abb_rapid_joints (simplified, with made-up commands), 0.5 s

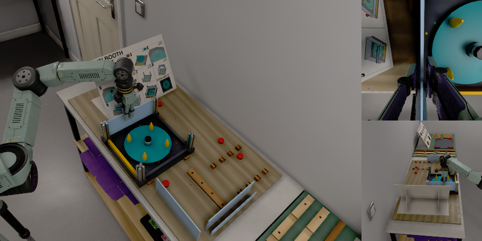R joints -61 109 76 98 69 100 -42, 705 69 125, 0 0 -100, 0 -100 0, 16. Torso joints 611. Base. Camera 280 -664 1023, 49 46 -74, 76 -65 9
MoveAbsJ [-61.0,109.1,76.1,98.5,68.8,100.1,-41.6], v10, fine, tool0;
g_MoveTo 15.9;
Set_torso [610.9];
Set_base [0.0,0.0,0.0];

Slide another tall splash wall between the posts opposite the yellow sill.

MoveAbsJ [-60.7,110.7,74.7,96.5,67.4,101.8,-41.0], v40, fine, tool0;
g_MoveTo 18.0;
